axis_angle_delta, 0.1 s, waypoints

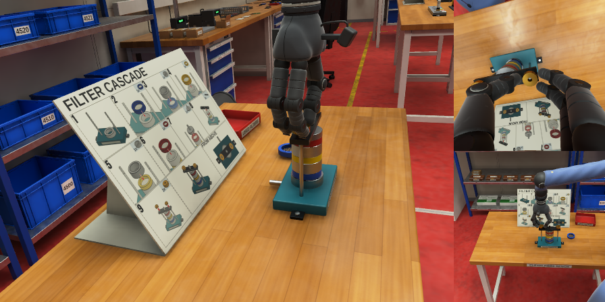R 828 -35 1015, 0 -1 -100, 72 70 -1, 31, tips 0 -28 177, 15 26 178, -15 26 178. Base. Camera 1040 574 1254, -11 -90 -41, -98 16 -9

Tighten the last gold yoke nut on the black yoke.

position: 0.0 0.0 0.0; rotation: 0.00 0.00 1.00 24.7; gripper: 3.1; thumb: 0.0 0.0 0.0; index: 0.0 0.1 0.0; middle: 0.0 0.0 0.0
base: 0.0 0.0 0.0
